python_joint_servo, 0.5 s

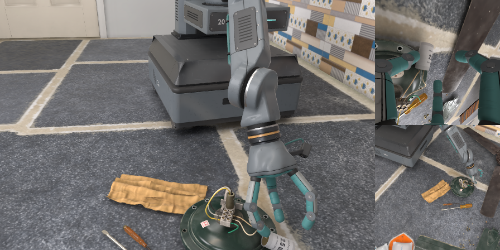R joints 16 96 35 27 28 -32, 809 -161 108, 51 9 -86, 82 -35 45, 67, tips 0 -41 147, 36 21 147, -36 21 147. Torso joints 14. Camera 1191 -452 527, -86 24 -45, 27 96 1
arm.servo_j([0.285, 1.674, 0.612, 0.463, 0.487, -0.562])
arm.gripper.move(0.067)
arm.move_thumb(0.000, -0.041, 0.147)
arm.move_index(0.036, 0.021, 0.147)
arm.move_middle(-0.036, 0.021, 0.147)
torso.move(0.014)

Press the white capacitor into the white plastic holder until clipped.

arm.servo_j([0.252, 1.780, 0.520, 0.534, 0.364, -0.587])
arm.gripper.move(0.057)
arm.move_thumb(0.000, -0.038, 0.147)
arm.move_index(0.033, 0.019, 0.147)
arm.move_middle(-0.033, 0.019, 0.147)
